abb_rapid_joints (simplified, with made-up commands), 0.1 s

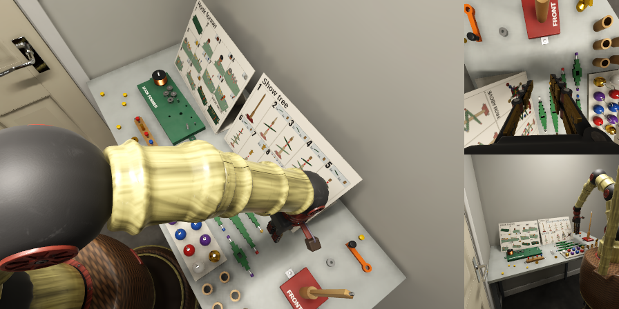R joints 25 20 30 87 -4 43 -95, 562 -261 121, -2 -4 -100, -96 29 1, 40. Torso joints 244. Base. Camera 350 -272 877, 32 33 -89, 73 -69 1
MoveAbsJ [25.0,20.4,30.0,86.6,-3.9,43.1,-95.2], v10, fine, tool0;
g_MoveTo 40.0;
Set_torso [243.7];
Set_base [0.0,0.0,0.0];

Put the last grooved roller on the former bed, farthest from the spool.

MoveAbsJ [28.9,27.3,27.8,79.1,-5.1,44.8,-98.3], v400, fine, tool0;
Set_base [-0.1,-0.2,0.0];
